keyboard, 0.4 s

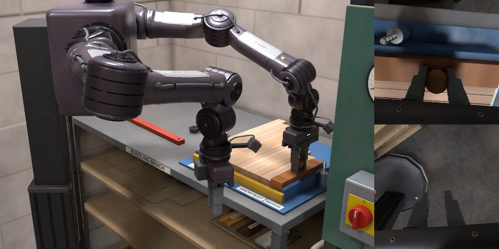R 57 551 925, 0 100 0, 26 0 -97, 22. L 320 608 1240, 1 100 0, -76 0 -65, 27. Base. Camera 685, 0 36 93, 100 1 0

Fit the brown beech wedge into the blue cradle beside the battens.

L> f12 x27
